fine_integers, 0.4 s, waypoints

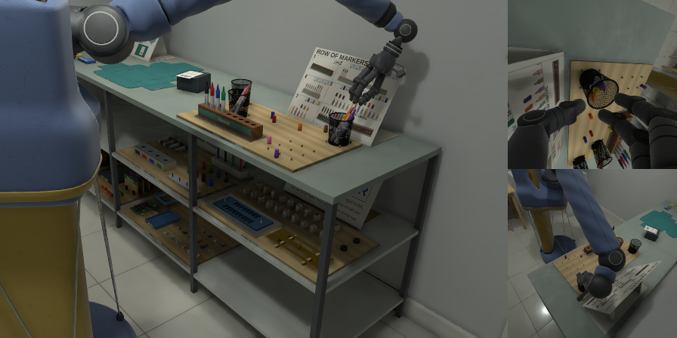R 319 -1039 971, -3 47 -88, -61 69 39, 32, tips 0 -22 176, 15 45 178, -15 21 178. Base. Camera -1261 -479 1462, 90 -11 -43, -11 -99 4
31902,-103904,97117,-9474,27709,7130,3245,0,-2222,17616,1517,4490,17799,-1517,2056,17820,0,0,0

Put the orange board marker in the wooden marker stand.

31114,-102443,93629,-9151,27679,7165,3212,0,-2232,17614,1517,4493,17793,-1517,2021,17831,0,-3,2
